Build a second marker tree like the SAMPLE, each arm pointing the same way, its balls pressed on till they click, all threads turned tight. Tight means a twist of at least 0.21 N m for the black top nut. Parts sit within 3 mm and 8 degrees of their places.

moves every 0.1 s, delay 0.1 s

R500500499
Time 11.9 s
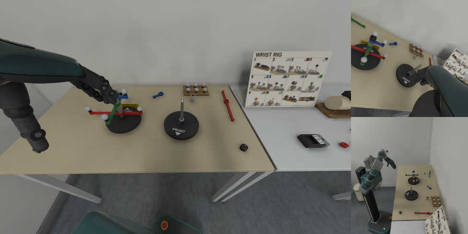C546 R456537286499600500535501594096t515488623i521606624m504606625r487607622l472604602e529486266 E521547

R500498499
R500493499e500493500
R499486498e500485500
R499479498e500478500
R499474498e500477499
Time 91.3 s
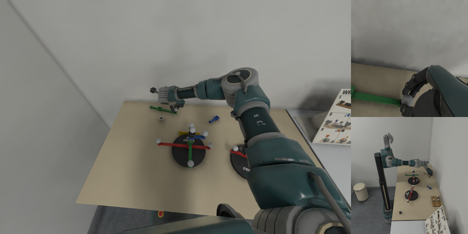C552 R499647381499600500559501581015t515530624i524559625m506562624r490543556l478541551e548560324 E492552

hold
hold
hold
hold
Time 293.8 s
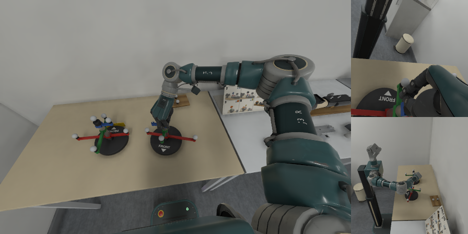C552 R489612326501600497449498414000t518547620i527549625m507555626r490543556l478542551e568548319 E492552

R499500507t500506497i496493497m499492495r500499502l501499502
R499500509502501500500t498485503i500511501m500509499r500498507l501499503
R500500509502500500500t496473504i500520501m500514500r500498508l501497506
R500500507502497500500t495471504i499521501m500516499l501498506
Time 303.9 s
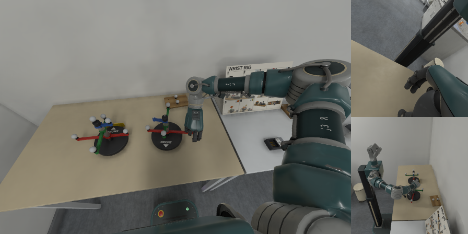C552 R523625322500600501493501400040t515519624i524574626m506574625r490540566l479539559e584547310 E492552

hold
hold
R498499499
hold
hold
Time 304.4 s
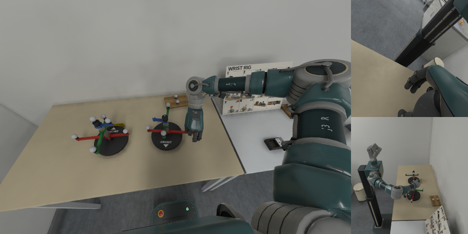C552 R523625322500600501493501400040t515519624i524574626m506574625r490540566l479539559e584546310 E492552

hold
R501493507
R503488516
R505488526
R506494529499499500500
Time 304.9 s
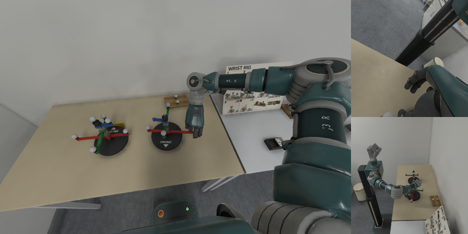C552 R524622327500600501493501400040t515519624i524574626m506574625r490540566l479539559e584546310 E492552

R505504521
R502513510
R500511501
hold
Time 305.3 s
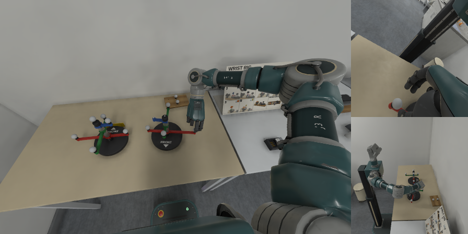C552 R526624334500600500494500400040t515519624i524574626m506574625r490540566l479539559e581547312 E492552

hold
R499508499
R498516499
R498521498
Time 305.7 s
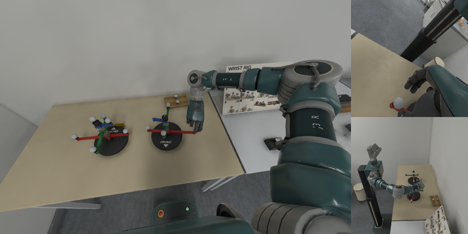C552 R526627334500600500494500400040t515519624i524574626m506574625r490540566l479539559e580548312 E492552

R498519498
R499516498
R499511498
R499505499
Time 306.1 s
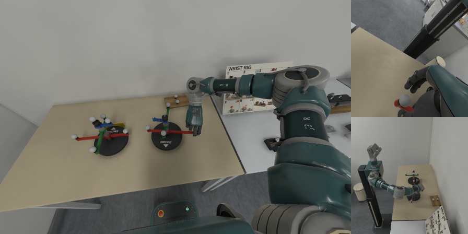C552 R525634334500600500494500400040t515519624i524574626m506574625r490540566l479539559e579552313 E492552

R499501499
hold
hold
Rt500504500i500494500m500495500
hold
